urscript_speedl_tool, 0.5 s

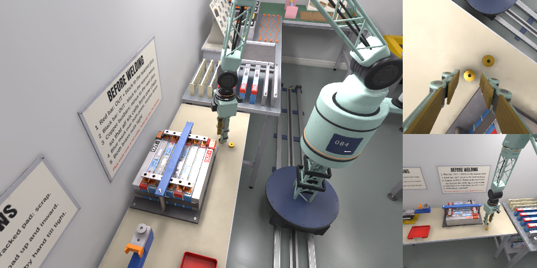R 107 847 864, 0 100 0, 21 0 -98, 50. Camera 904, 0 70 72, 100 0 0

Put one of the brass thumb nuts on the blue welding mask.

speedl(in_tool([0.000, 0.000, 0.023, 0.00, 0.00, 0.00]), a=5)
rq_move(183)
